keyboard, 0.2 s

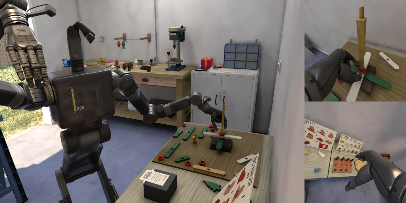R -309 137 615, 0 100 0, 60 0 -80, 96, tips 15 -12 123, 21 106 124, 4 106 125, -13 107 122, -28 104 102. L 378 619 1268, 17 87 -46, -94 0 -35, 28, tips 15 -17 124, 15 -76 126, 7 -44 68, -10 -41 59, -22 -40 54. Base. Camera 739, -1 33 94, 100 4 0

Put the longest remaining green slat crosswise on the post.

L> a7 r15 w21 e6 x1 middle -1 1 4 ring 0 1 4 little 0 0 5
